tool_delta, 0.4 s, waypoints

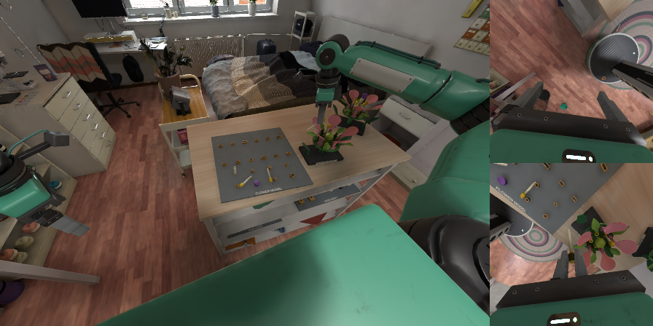R 280 349 511, 18 98 -7, 35 1 94, 13. L -383 346 146, 0 100 -1, 82 0 -58, 110. Base. Camera 1449, 1 76 65, 100 -1 0

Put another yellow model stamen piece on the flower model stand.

R471557528464456417487 L500500499 B500500500
